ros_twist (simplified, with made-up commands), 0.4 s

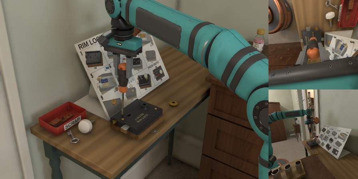R 701 142 230, 0 0 -100, 78 62 0, 31. Base. Camera -200 497 725, 79 -35 -50, -40 -92 1

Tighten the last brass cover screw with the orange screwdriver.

twist: {linear: {x: 0.006, y: 0.010, z: 0.000}, angular: {x: -0.02, y: 0.01, z: 2.04}}
gripper: {position: 0.000}
cmd_vel: {linear: {x: 0.000, y: 0.000}, angular: {z: 0.000}}
